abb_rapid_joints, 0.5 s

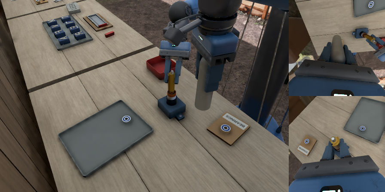R joints 5 -7 105 25 -61 144, 536 -171 131, 63 31 -71, 44 -90 0, 22. L joints -21 47 64 0 -111 166, 638 -5 273, -1 -1 -100, -59 -81 1, 37. Torso joints 818. Base. Camera 1015 162 591, -53 -52 -67, -65 76 -7
T_ROB_R: MoveAbsJ [4.6,-6.7,105.5,24.7,-60.7,144.5], vmax, fine, tool0;
T_ROB_R: g_MoveTo 22.0;
T_ROB_L: MoveAbsJ [-21.4,46.8,63.8,0.5,-110.9,165.6], vmax, fine, tool0;
T_ROB_L: g_MoveTo 37.5;
Set_torso [818.2];
Set_base [0.0,0.0,0.0];

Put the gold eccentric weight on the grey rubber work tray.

T_ROB_R: MoveAbsJ [4.5,-4.3,119.5,21.5,-75.4,151.7], vmax, fine, tool0;
T_ROB_R: g_MoveTo 0.0;
T_ROB_L: MoveAbsJ [-21.5,46.6,64.4,0.5,-111.3,165.6], vmax, fine, tool0;
T_ROB_L: g_MoveTo 27.6;
